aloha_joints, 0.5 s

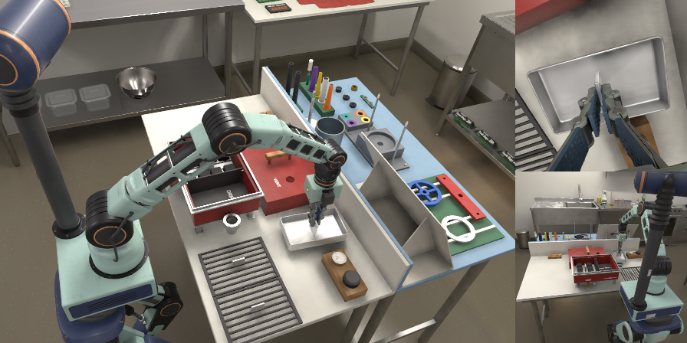R joints 7 46 9 80 -8 55 -79, 617 -8 884, 0 0 -100, 99 -11 0, 5. Torso joints 338. Base. Camera 68 -723 1940, 30 65 -70, 93 -37 6
[0.115, 0.806, 0.157, 1.390, -0.135, 0.954, -1.385, 0.04, 0.338, 0.000, 0.000, 0.000]

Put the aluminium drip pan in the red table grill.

[0.108, 0.584, 0.189, 1.403, -0.111, 1.160, -1.372, 0.00, 0.338, 0.000, 0.000, 0.000]
